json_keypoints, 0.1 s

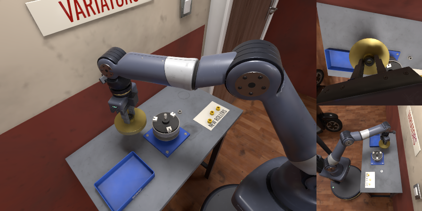R 528 367 170, 0 0 -100, 64 -77 0, 33. Camera 108 459 631, 63 -32 -71, -51 -86 -6
{"arm": {"points": [528.4, 367.5, 290.3, 511.2, 387.1, 170.2, 545.2, 346.7, 170.4]}}

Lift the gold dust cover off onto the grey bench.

{"arm": {"points": [538.7, 393.6, 263.1, 532.5, 401.5, 143.1, 545.7, 385.8, 143.2]}}
